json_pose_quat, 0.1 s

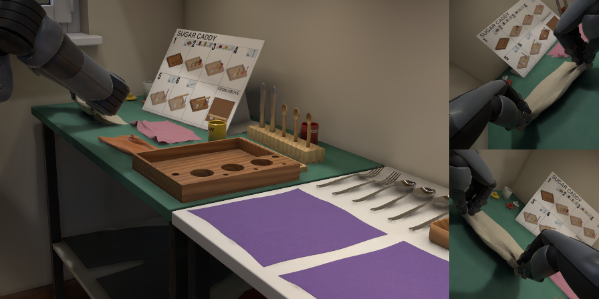R 540 118 865, 7 -1 -100, 98 -18 7, 0, tips 15 41 123, 24 50 125, 6 48 124, -13 48 121. L 601 285 864, 4 -2 -100, -87 48 -5, 0, tips 16 -39 125, 24 -53 125, 6 -52 126, -13 -47 121. Base. Camera -591 -1310 1264, 74 61 -29, 64 -77 2
{"right": {"position": [0.540, 0.118, 0.865], "rotation": [0.025, 0.769, 0.639, 0.023], "gripper": 0.000, "thumb": [0.015, 0.041, 0.123], "index": [0.024, 0.050, 0.125], "middle": [0.006, 0.048, 0.124], "ring": [-0.013, 0.048, 0.121]}, "left": {"position": [0.601, 0.285, 0.864], "rotation": [0.013, -0.508, 0.861, -0.022], "gripper": 0.000, "thumb": [0.016, -0.039, 0.125], "index": [0.024, -0.053, 0.125], "middle": [0.006, -0.052, 0.126], "ring": [-0.013, -0.047, 0.121]}, "base": [0.000, 0.000, 0.000]}

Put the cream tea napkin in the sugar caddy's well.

{"right": {"position": [0.534, 0.120, 0.883], "rotation": [0.020, 0.777, 0.628, 0.021], "thumb": [0.023, 0.079, 0.101], "index": [0.022, 0.027, 0.112], "middle": [0.006, 0.036, 0.118]}, "left": {"position": [0.602, 0.284, 0.881], "rotation": [0.009, -0.489, 0.872, -0.023], "thumb": [0.024, -0.082, 0.101], "index": [0.022, -0.030, 0.113], "middle": [0.006, -0.036, 0.117]}}
